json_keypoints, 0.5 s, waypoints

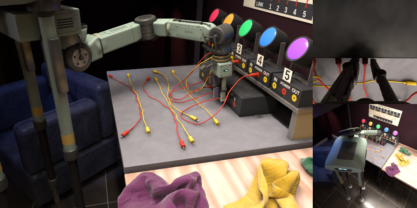R 659 -370 45, 8 -4 -100, -49 -87 0, 26. Base. Camera -224 -979 516, 60 67 -44, 75 -66 0
{"arm": {"points": [649.6, -364.7, 164.5, 670.8, -350.0, 45.1, 648.1, -390.2, 45.0]}, "base": [0.0, 0.0, 0.000]}

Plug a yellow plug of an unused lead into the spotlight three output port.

{"arm": {"points": [584.8, -314.8, 214.7, 605.2, -298.8, 95.3, 584.2, -340.0, 95.1]}, "base": [-0.3, 0.2, 0.000]}
